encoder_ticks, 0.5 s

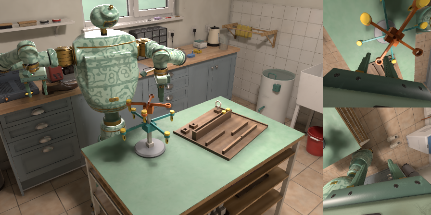R joints 100 81 -72 119 162 -145 98, 336 -394 368, -1 0 -100, 1 -100 0, 60. L joints 93 24 -70 74 136 -138 -2, 543 159 338, 1 0 -100, -97 22 -1, 37. Torso joints 430. Base. Camera 1648 -263 904, -83 32 -47, 36 93 -1
3182,2967,1232,3398,3887,396,3161,60,3104,2325,1250,2887,3600,472,2027,37,430,0,0,2048

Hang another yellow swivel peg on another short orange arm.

3183,2967,1231,3398,3889,394,3162,60,2995,2597,1323,3080,3603,465,1959,37,430,0,0,2048
